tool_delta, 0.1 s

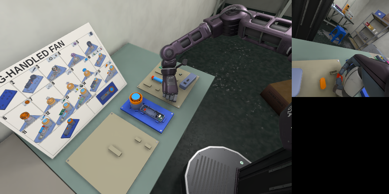R 105 559 418, 0 100 -4, 10 -4 -99, 4, tips 15 27 90, 15 50 92, 6 37 56, -8 34 50, -18 34 45. Base. Camera 561, -2 79 61, 100 2 0

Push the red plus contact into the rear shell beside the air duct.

R501499488498498507496t500503499i500497498m500500500r500500500l500500500
